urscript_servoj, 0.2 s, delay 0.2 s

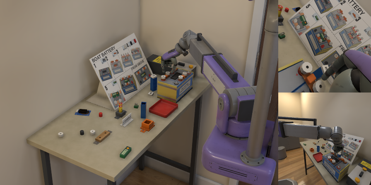R joints 52 89 188 35 -76 -73, 564 -485 138, 0 -1 -100, 96 27 0, 12, tips 15 26 122, 15 69 123, 6 36 86, -9 32 78, -18 32 70. Torso joints 697. Base. Camera -219 1504 1245, 37 -78 -50, -90 -44 0
servoj([0.9085, 1.5603, 0.188, 0.6043, -1.3231, -1.2674])
rq_move(222)
set_thumb([0.015, 0.026, 0.122])
set_index([0.015, 0.069, 0.123])
set_middle([0.006, 0.036, 0.086])
set_ring([-0.009, 0.032, 0.078])
set_little([-0.018, 0.032, 0.070])
set_torso([0.697])
set_base([0.000, 0.000, 0.0000])

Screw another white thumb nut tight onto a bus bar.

servoj([0.8819, 1.5592, 0.289, 0.5727, -1.8667, -2.0166])
rq_move(235)
set_thumb([0.015, 0.031, 0.122])
set_index([0.014, 0.067, 0.123])
set_middle([0.007, 0.037, 0.087])
